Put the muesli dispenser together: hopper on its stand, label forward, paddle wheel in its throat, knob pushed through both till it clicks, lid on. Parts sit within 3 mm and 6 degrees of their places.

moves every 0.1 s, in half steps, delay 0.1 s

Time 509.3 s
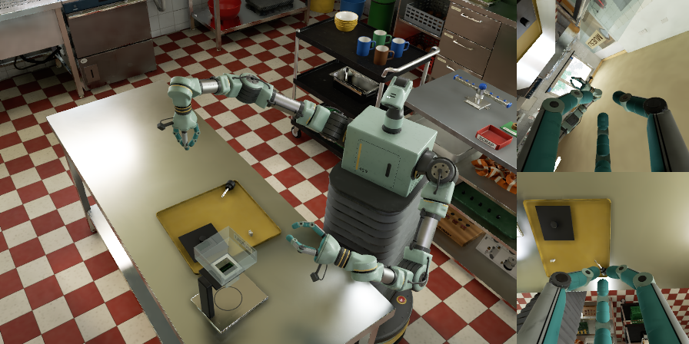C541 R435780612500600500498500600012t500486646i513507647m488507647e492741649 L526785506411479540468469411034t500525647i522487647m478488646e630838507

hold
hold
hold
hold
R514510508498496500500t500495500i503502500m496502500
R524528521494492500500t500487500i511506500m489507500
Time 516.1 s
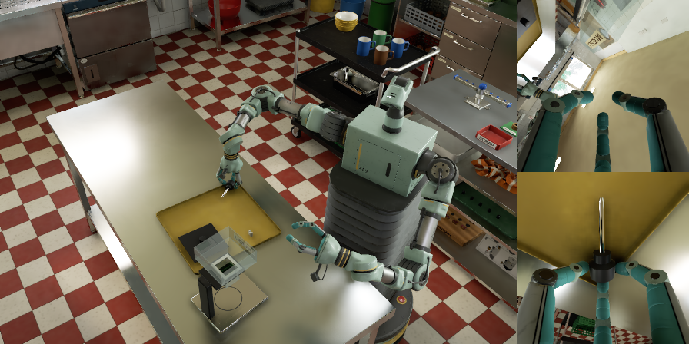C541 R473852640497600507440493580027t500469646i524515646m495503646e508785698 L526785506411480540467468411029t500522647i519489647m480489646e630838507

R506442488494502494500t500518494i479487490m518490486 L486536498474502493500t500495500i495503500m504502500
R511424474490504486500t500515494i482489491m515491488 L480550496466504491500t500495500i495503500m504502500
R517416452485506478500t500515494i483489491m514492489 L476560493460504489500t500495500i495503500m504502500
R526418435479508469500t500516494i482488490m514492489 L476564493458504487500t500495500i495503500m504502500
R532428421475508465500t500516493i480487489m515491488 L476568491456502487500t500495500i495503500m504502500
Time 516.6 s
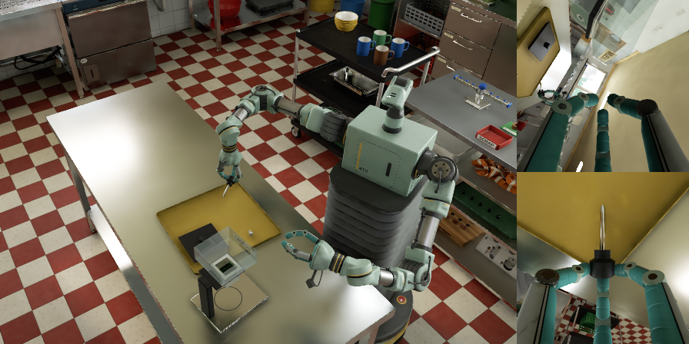C541 R475838633509600498443507582021t500472646i521514645m498501644e505782695 L521797505411496545463450422015t500515647i513493647m486492647e630833502

R538438413473508463500 L476568491456502487500t500495500i495503500m504502500
R542448407471508463500 L476566493456504487500t500495500i495503500m504503500
R544458403471508461500 L478566493456504487500t500495500i495503499m504503500
R544466401473510461500 L478566493456504487500t500495500i495503499m504503500
R544472399473510463500i481486489 L476568493456504487500t500495500m505502500
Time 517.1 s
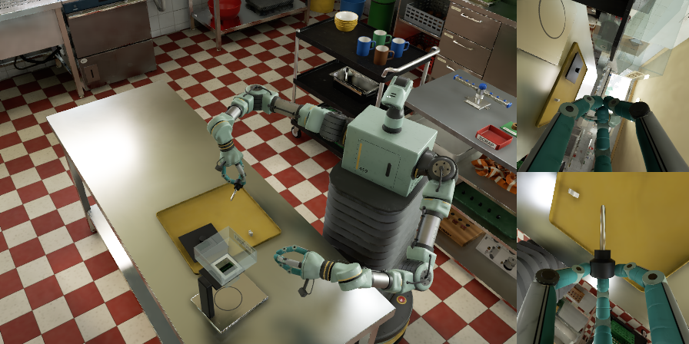C541 R483827614533592479452536580020t500473646i521514645m498501644e500777689 L515811504412517545456433441002t500508647i507496647m490495647e629828499

R546478397473510463500 L474566495456504487500m505502500
R547482395471510463500 L474566497456504487500t500497498m503501498
R545486395471508463500 L472564497454502487500t500494497i493505496m506504496
R543488395471508463500 L470564497456502489500i492505496
R541492393471510463500e472496435 L468562497456504489500e460484509
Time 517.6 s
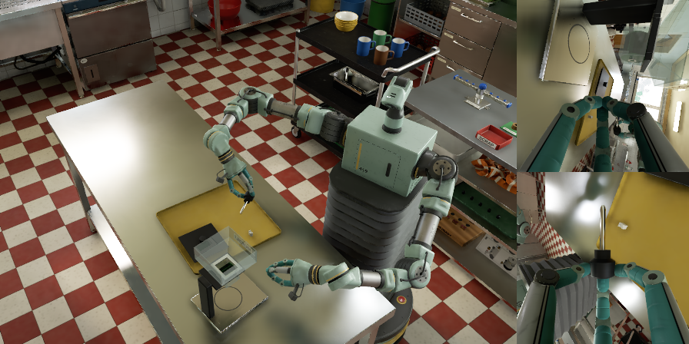C541 R493823591554573459472562573020t500473646i521514645m498501644e494774679 L509827502416540538448422467000t500506647i506496648m493495647e625823497

R539494391471510461500 L464560499456504487500
R537498391473510463500t500516493i481485489m514492489 L462558501456504487500
R535500391473510463500 L458556503456502487500
R531502389471510463500 L454554505456502489500t500495497i494504496
R527502387471510463500 L452550507458502489500
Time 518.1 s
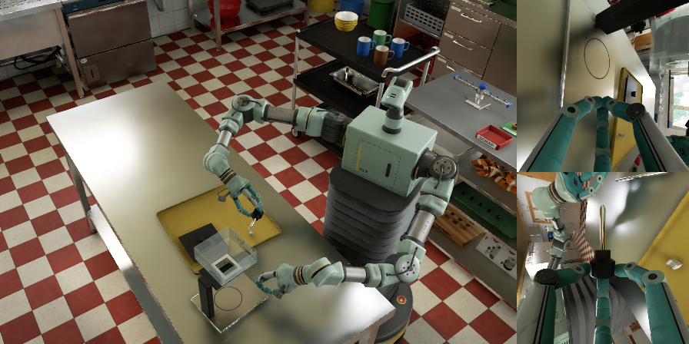C541 R501822566568545442497580559020t500473645i521514645m498501644e488775664 L500842502422558524440420494000t500506647i506496648m493496647e616819499

R521502386471510463500 L450542507466502491500
R515502384471510463500 L452536507478502493500
R509502384471510463500e493566390 L460524507488502496500
R501500386473510463500 L472514507t500496498
R493498390473510465500 L486506506
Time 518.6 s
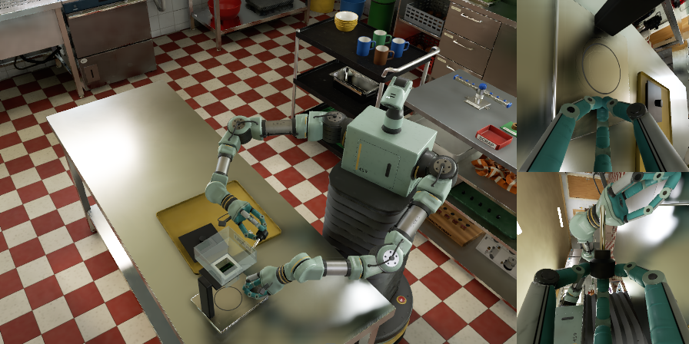C541 R503821538572508431527588539020t500473645i521514645m498501644e485789640 L489851503426566513435425511000t500506647i506496647m493496647e603815507

R484496398475510467500 Li494503497
R482496420481508474500
R483496446486504484500i481484489m513492490
R491496472494502492500
hold
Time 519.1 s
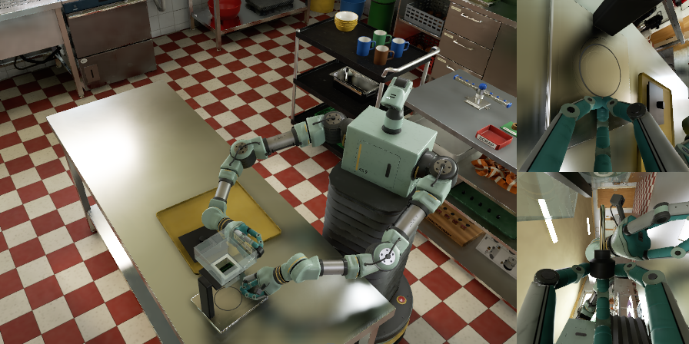C541 R499821521568487428544586525020t500472645i521513645m498501644e488800622 L488852503426566513435425511000t500506647i506495648m493496647e602814508

hold
R504496502500502500500
Lt500496497
hold
R506496500 Li495503497
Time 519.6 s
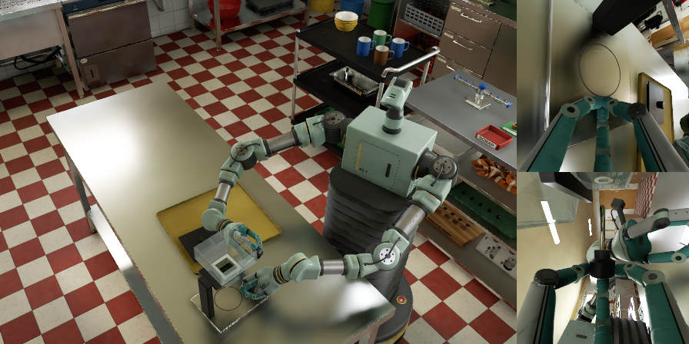C541 R499821521568486428544586525020t500472645i521513645m498501644e488801622 L488852503426566513435425511000t500507647i506495648m493496647e602815508

R506496500500506500500 Lt500496498
R506496502500512500500t500517493m513493491
R508498504502522498500
R510496504502530498500 Lt500496498i495502497
R510496502502534496500
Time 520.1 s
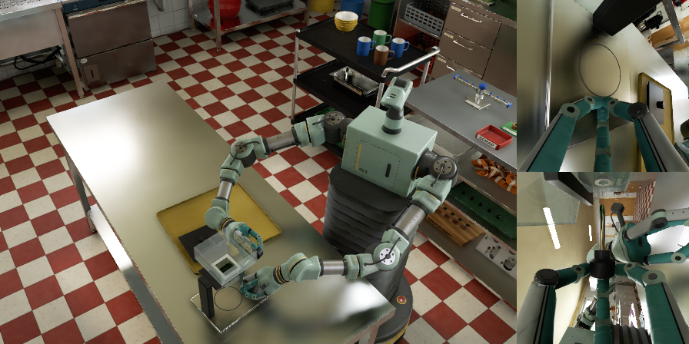C541 R500821521559486421548585521020t500473645i521513645m498501644e487801629 L488852503426566513435425511000t500507647i506496647m493496647e602815508

R510498502502536498500e501510552
R510498502502530498500
R508498502502524498500
hold
hold
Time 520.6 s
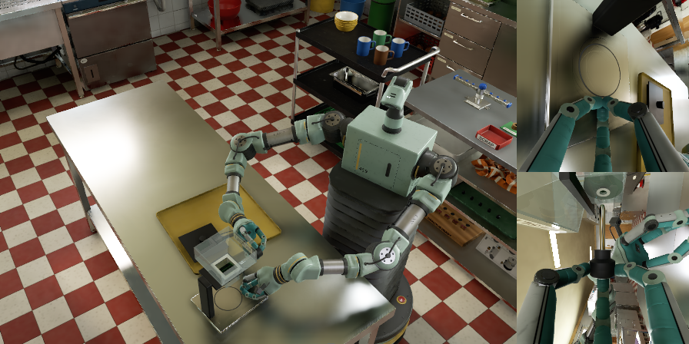C541 R500821521541486410553584511020t500473645i521513645m498501644e488803639 L488852503426566513435425511000t500507647i506496647m493496647e602814508

hold
Ri481483488m512493492
hold
Lt500497498
R500496498
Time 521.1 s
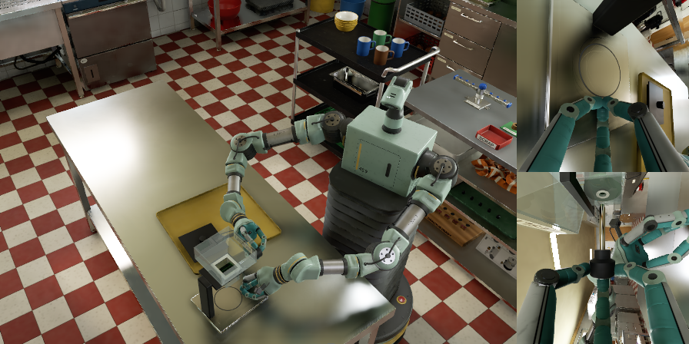C541 R500821521541486410553584511020t500472645i521513645m498501644e488803639 L488852503426566513435425511000t500507647i506496647m493496647e602814508

R496496496500498500500
R492496492500496500500
R490496490
R490496488500496500500
R488496488
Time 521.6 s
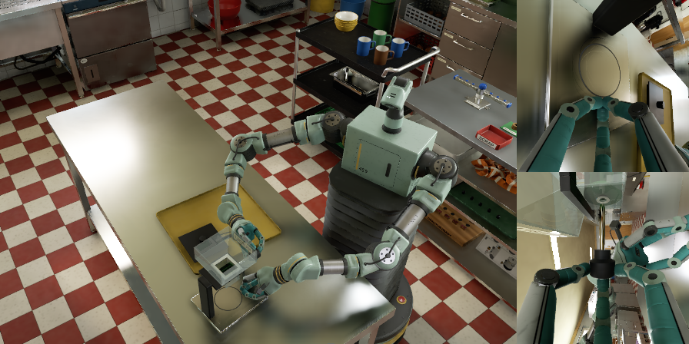C541 R498821519543486411553584512020t500472645i521513645m498501644e487803636 L488852503426566513435425511000t500507646i506496647m493496647e602814508

R490496490
R494496494
Lt500496498
R502496500
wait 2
R500496496500502500500t500520492i478482486m514491490
R496496492t500520491i478481485m515491489 L502496500
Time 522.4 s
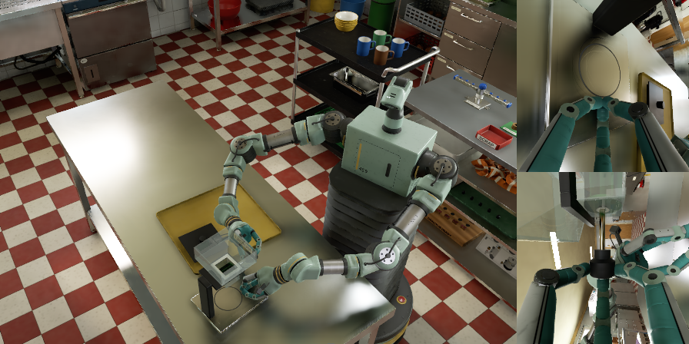C541 R496821518543486411553584513020t500473645i521513645m498501644e487803634 L488852503426566513435425511000t500507646i506496647m493496647e602814508

R488496486500506500500 L502498502
R484498482502512498500 L502502502500498502500
R482496480502520498500 L504508502
R483496478502526498500 L504512502
R481496476502530498500 L506518502
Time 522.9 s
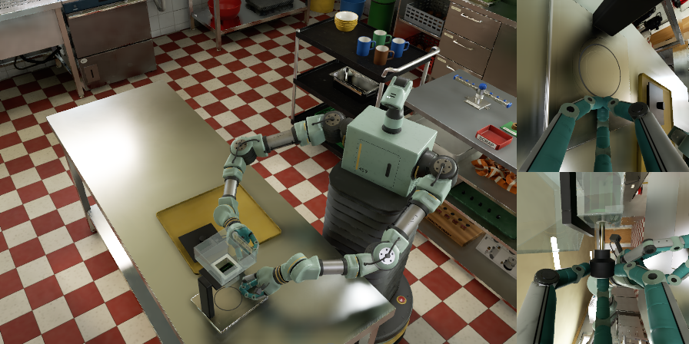C541 R493821514536487408555583509020t500473645i521513645m499501644e488805633 L487852503425565513436424511000t500507646i506497647m493497646e602815509

R479498475502530496500 L504522502t500496498
R477498475502526496500 L504526502500500498500
R475498475502520498500m514492490 L506532502i495498498
R473498475e503502478 L506536504
R473500475e499492470 L508540506t500495497i496496499m505498499
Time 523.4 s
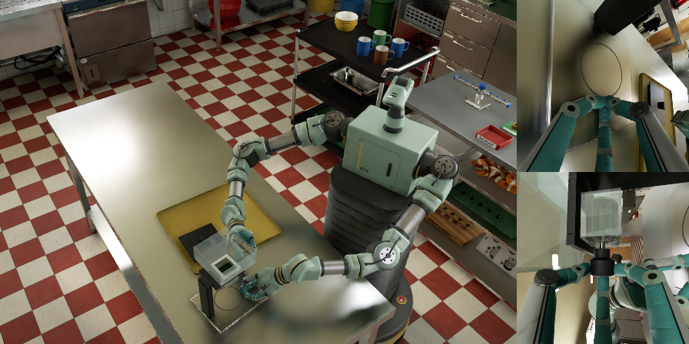C541 R488821509518487402557582500020t500473645i521513645m499501644e490809632 L488853503424564512437423512000t500510647i506501645m493501645e602816509

R473500477500504500500 L508542508
R469500473t500518492i476486486m520488482 L508542510
R471500473 L508540508
Lm502493501
R480500480 L504534502t500492496
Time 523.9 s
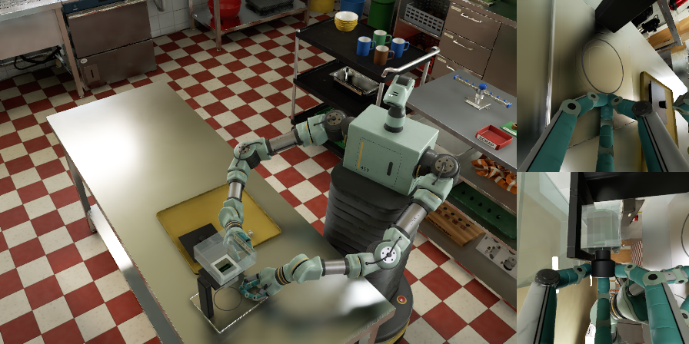C541 R485821507518487403556583499021t500475644i520515645m496504644e490808629 L489854504423563511438423512004t500514648i508505644m495505644e602817510

R490500488 L502528502m502492501
R502500498 L500512500t500493496m501492501
R512498506 L500496500m501491501
R520498512 L500486498
R522496517m520488484 L502480498
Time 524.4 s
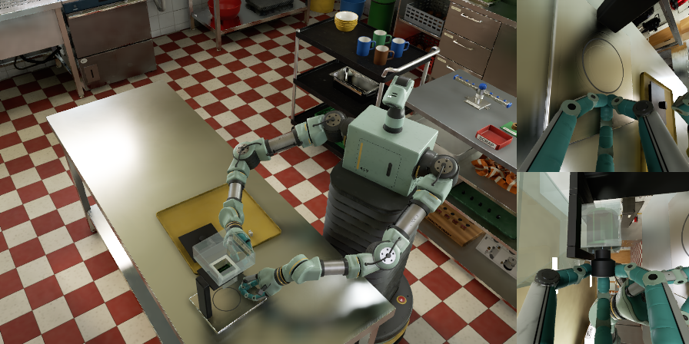C541 R485821507516487402557582499020t500474645i521514645m498502643e490809632 L488854503425565512436424511001t500512647i507502645m494501644e601815509

R520496514t500519492m518489486 L504484500i496495500
Rm516491488
Rm513492489 L506490504
Rm511494491 Lt500504501i501497501m500498501
hold
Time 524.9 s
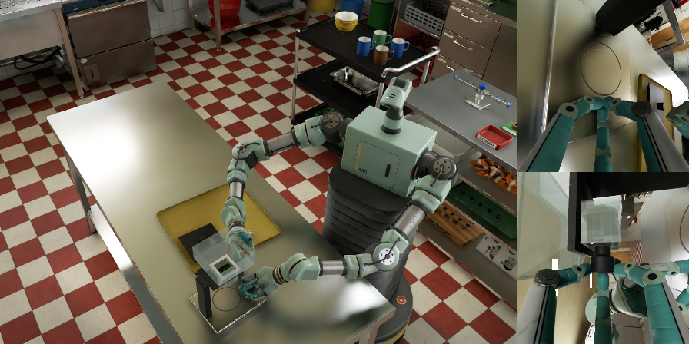C541 R487821508515488402557582499020t500474645i521513645m503499641e490810634 L487852503425565512435424511000t500509645i506496646m493495646e602814508

Lt500503501
Rt500519491i477485486m509494493 Lm502500500
L506494502t500499500i499499500
L508494504t500503500i501498500m500499500
Lt500495497i492503494m508504494
Ri477484486m508495494 Lt500487492i482509486m517510486
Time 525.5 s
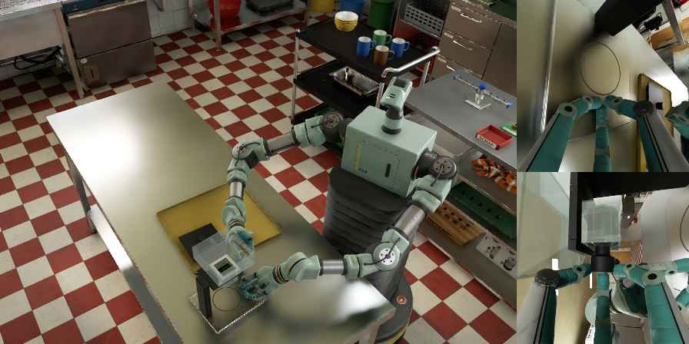C541 R487821509515488402557582498020t500474645i520513645m503499641e490810634 L488851503425565513435424511006t500513646i508493647m493494647e602814508

Lt500480489i476513480m524513480
Lt500485491i478510482m522511482
Rt501520491i477483485m507496495 Lt500492495i485506489m515507489
Lt500499500i493502496m507503496
Lt500505503i501497501m499498501
Lt500505502i501498501
Rt501520491i478482485m506496496 Lm499499500
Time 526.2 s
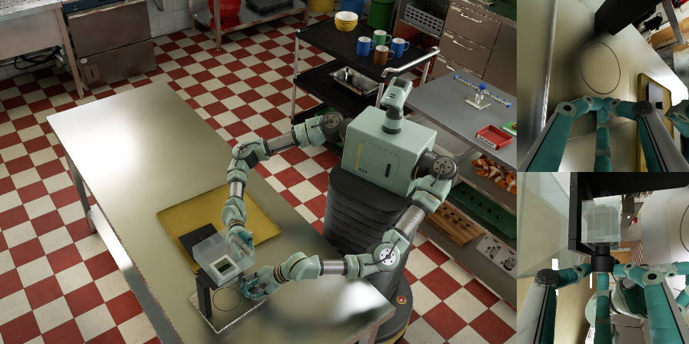C541 R487821509515488402557582498020t500474645i520513645m503498641e490810634 L488851503425565513435424511001t500509645i507495645m493496645e602815508

Lt500497498i495502496m505503496
Lt500488494i485508489m515508489
Rt501520490i477481484m504497497 Lt500482490i479511482m522512483
Lt500487492i482509486m518509486
Lt500495497i490504494m510505493
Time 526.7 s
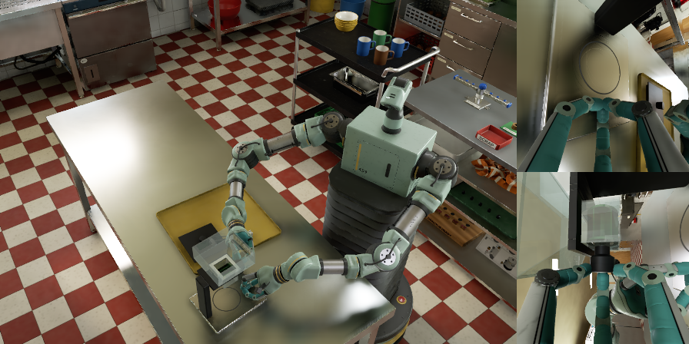C541 R487821509515488402557582499020t500474645i521513645m503498641e490810634 L488851503425565513435424511000t500507643i505496643m494497643e602815508

Rt501521490m503498498 Lt500502501i498500500m502500499
Lt500505502i503497502m498498501
Rt501521490i477480483m502498499 Lm498498501
Lt500500499i499500499m502500499
Rt501521490i476480483m501499500 Lt500490495i487508491m513507492
Rt501521489 Lt500483490i478513483m521513484
Rt501521489i476480482 Lt500486492i481511485m519511486
Rt501522489i476479482m500499500 Lt500494497i489506493m511506493
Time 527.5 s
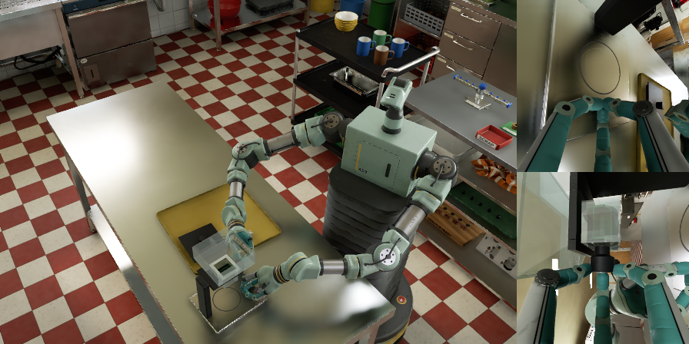C541 R487821509515488402557582499019t500474645i520513645m502498642e490810634 L488851503425565513435424511000t500509644i506496643m494497643e602815508

Rt501521489 Lt500501500i497501499m503501499
Rt501521489 Lt500504502i502498502m498498502
Rt501521489
Rt501522489 Li501499501
Lt500495498i494504496m506504496
Lt500487493i483510488m516509488
Lt500483490i478512483m521512483
Rt501522489i476478481 Lt500489494i485508489m515508489
Lt500496498i493504496m507503496
Lt500503501i502499501m499499501
Lt500504501i503499501m498498501
Li502499501m498499501
Lt500499500i499501500m501500500
Lt500490495i488507492m512506492
Rt501522489i477477481m500500501 Lt500483491i479512484m521512485
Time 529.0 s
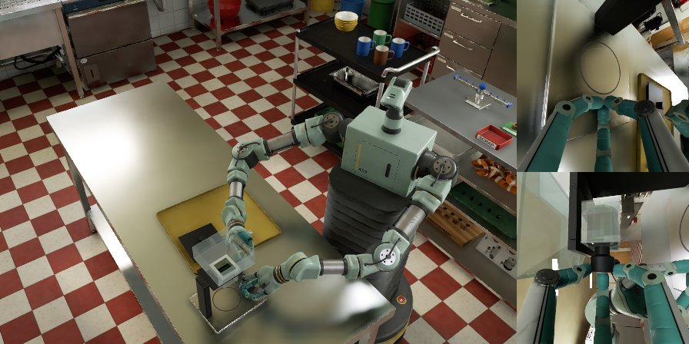C541 R487821509515488402557582499019t500474645i520513645m502498642e490810634 L488851503425565513435424511000t500509644i506497644m493498643e602815508

Lt500484490i479512483m521511484
Lt500490495i486507491m514507491
Lt500497498i494503497m506503497
Lt500503502i502499502m498499502
Lt500503501
hold
Lt500495497i494503496m506503496
Lt500487493i484509488m516508489
Lt500482490i478512482m522512483
Lt500488493i484509488m516509488
Lt500495497i492505495m508504495
Lt500502500i500500501m500499500
Lt500503501i502499501m498499501
Lm498499501
hold
Lt500492496i489506493m510505493
Lt500484492i480511486m520510486
Lt500483490i478512483m522511483
Lt500491495i486507491m514507492
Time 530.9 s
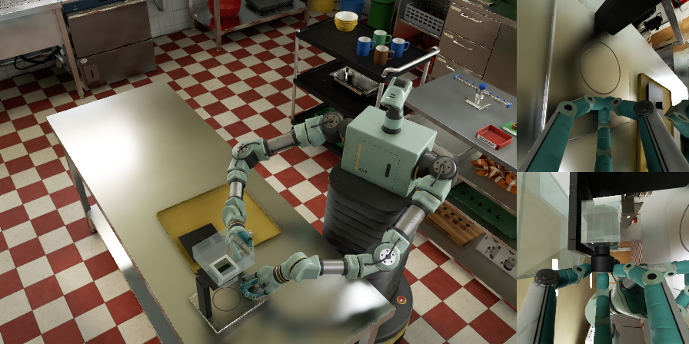C541 R487821509515488402557582499019t500474645i520513645m502498642e490810634 L488851503425565513435424511000t500508644i505499643m494499643e602815508

Lt500498499i495503497m505502498
Lt500503501i502499501m498499501
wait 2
Lt500498499i497502498m503501498
Lt500489495i486507491m513507492
Lt500482490i478512483m522511484
Lt500486492i482510486m518510487
Lt500493496i490506493m510505494
Lt500500499i498501499m502500499
Lt500503501i502499502m498498502
Li501499501m498499501
hold
Lt500492496i491505494m509505494
Lt500485492i481510486m519510487
Lt500482489i479512482m522511483
Lt500489494i486508490m514507490
Lt500496498i494503496m506503497
Lt500503501i502499501m498498501
hold
Lm499499501
Lt500497499i496502498m504502498
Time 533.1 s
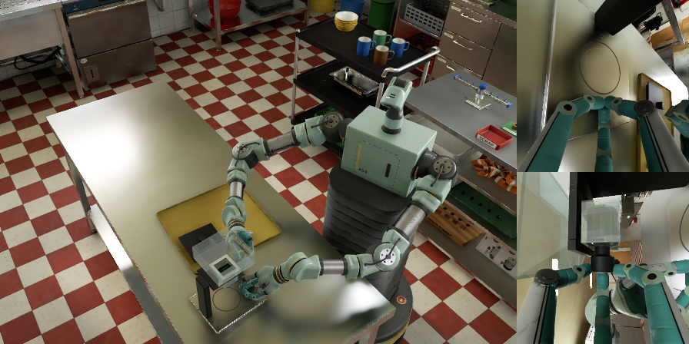C541 R487821509515488402557582499019t500474645i520513645m502498642e490810634 L488851503425565513435424511000t500509644i505499643m494499643e602815508

Lt500489495i486508491m514508491
Lt500482490i478512483m522512483
Lt500486492i482510486m518510486
Lt500493496i490506493m510505493
Lt500500499i498501499m502500499
Lt500503501i502499501m498498501
Rt501515494i483486489
Rt500504499i496496498
Rt500499500i501500500m499501500 Lt500495498i494503497m506503497
Rt500498500i502501500m497501500 Lt500487493i484509489m516509489
Rt500497499i502502499m496502500 Lt500482489i478512482m522512483
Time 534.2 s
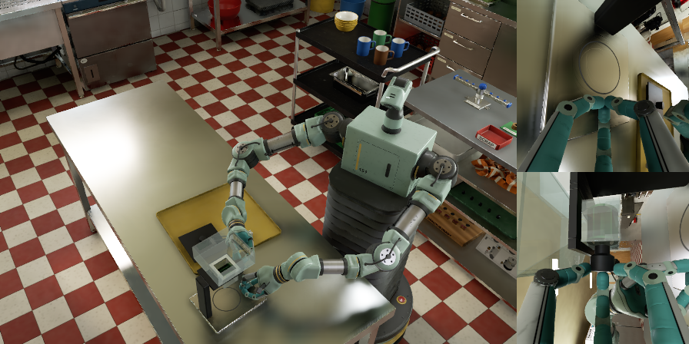C541 R487821509515488402557582499022t500472645i523514646m502499642e490810635 L488851503425565512435424511000t500510644i506499644m494499643e602815508

Rt500495500i504503500m493504501 Lt500487492i484509487m516509488
Rt500493501i506503500m483510503 Lt500494497i492505495m508504495
Rt500496502i505502501m476514504 Lt500501500i500500501m500499500
Rt500500501i502500501m479513503 Lt500502501i502499501m498498501
Rt500503501i499499501m486508502 Lm498499501
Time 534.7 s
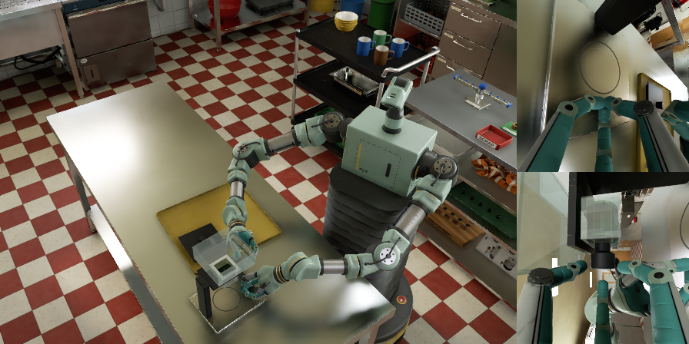C541 R488821509516488402557582499045t500466646i529517646m480512646e490810635 L488851503425565512435424511001t500511645i507499644m492498644e602814508

R506496504t500503500 L508494500
R508498516m497502500 L518490498t500495498i493503496m507503497
R511500534502500500500 L532484495t500487493i483509489m517508489
R515502556504502500500 L550474491t500483490i478512484m522511484
R514502572508504502500t500501500i498499500m502499500 L566464484498498500500t500486492i483510487m517509487e555508459
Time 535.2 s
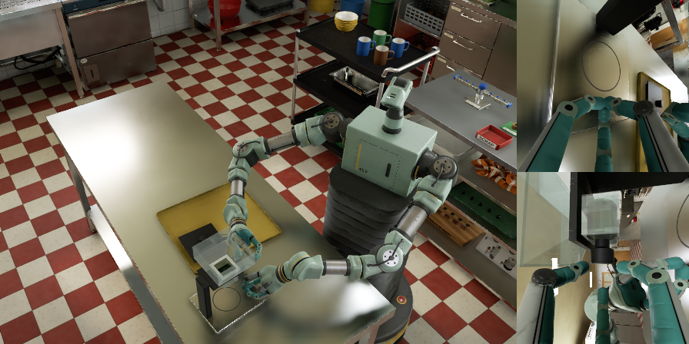C541 R489821514515489402557582500047t500468646i527516647m473516646e490810640 L492849502425565512436424511000t500509644i505499643m494499643e606815504

R508504580518510504500t500507498i490494497m510494497 L571456470494492498500t500492496i491505493m509505493
R498504580526514507500t500501500i498499500m502499500 L567450454488488496500t500501500i503498500m498498500
R486506578534518509500i501501500m498501500 L552444433484482494500t500505502i510494503m491494503
R478506573536518509500 L538440417480480492500t500506502
R472508571538520511500 L522440407478476491500t500504502m494496503
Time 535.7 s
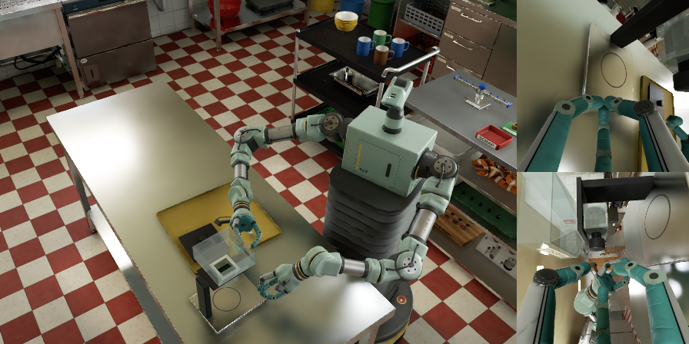C541 R487824531505508400554584510043t500470646i525515646m475515646e491805658 L504839491427568499432428511010t500513646i512495645m488495645e617811495

R468508569538520511500 L514442402478476491500t500501501i502498502m498498502
R466508567540520511500e501448544 L510444402478476491500i500499501m500499501
R464508563540520509500 L510448408480478494500t500499500i498500500m501500500
R463508561540520509500 L510456426482482494500m502500500
R459510557538520509500 L509468448488488496500t500499500
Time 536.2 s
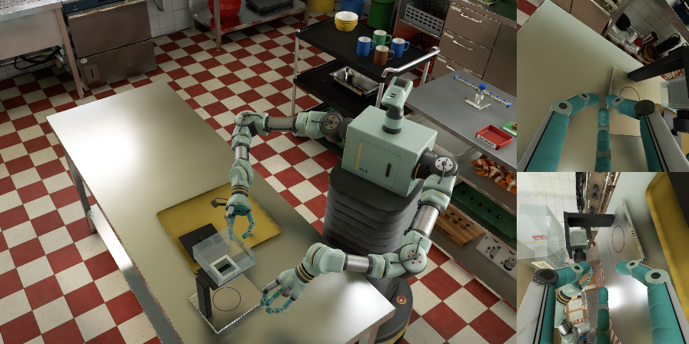C541 R478827545489537408550582526044t500470646i526515646m474515646e491794669 L506828470433571477426433510013t500514647i513493647m486493647e615799491

R455512555538520511500 L507482472492494498500i499500500
R453514553540520509500 Li499500500m501500500
R449516549540522509500 Li499500500
R447520547540522509500 Li499500500m501500500
R445524541538522511500 Li499500500m501500500
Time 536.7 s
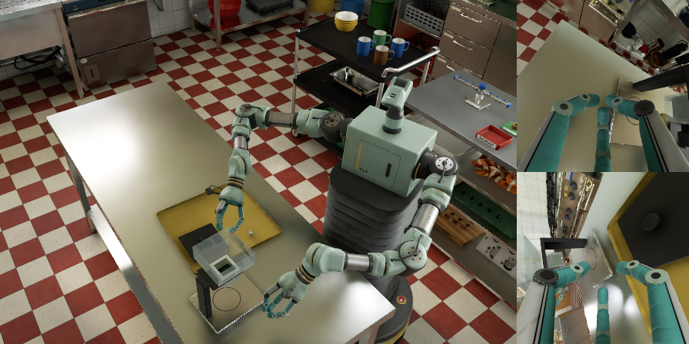C541 R466832557472560425551576542044t500470646i526515646m474515646e491789671 L507826466435570472425435510011t500513647i512493647m488493647e615797491

R445528535538520511500
R447532529538520511500
R451534521536518509500
R462528513530516509500
R474520507522512507500
